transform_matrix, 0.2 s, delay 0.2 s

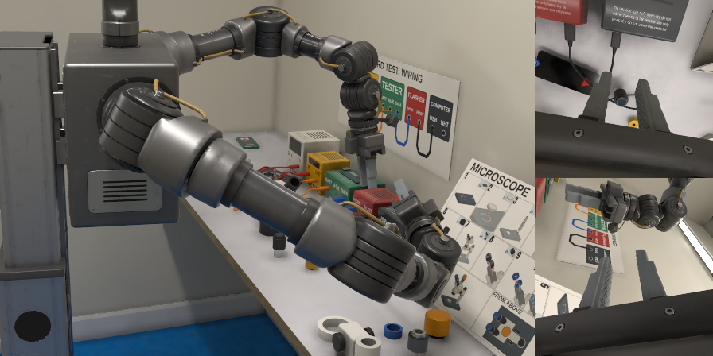R 598 -19 228, 8 96 27, -63 -16 76, 29. L 619 236 162, 13 -11 -99, 9 -99 12, 29. Base. Camera 4 -1352 716, 22 93 -31, 98 -22 3
right matrix: -0.773 -0.630 0.083 0.598 0.232 -0.158 0.960 -0.019 -0.591 0.761 0.268 0.228; gripper: 0.029
left matrix: 0.987 0.093 0.128 0.619 0.107 -0.988 -0.108 0.236 0.116 0.120 -0.986 0.162; gripper: 0.029
base: 0.000 0.000 0.000

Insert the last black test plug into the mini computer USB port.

right matrix: -0.772 -0.630 0.083 0.597 0.232 -0.158 0.960 -0.019 -0.591 0.761 0.268 0.228
left matrix: 0.984 0.045 0.171 0.624 0.079 -0.977 -0.200 0.235 0.158 0.211 -0.965 0.219
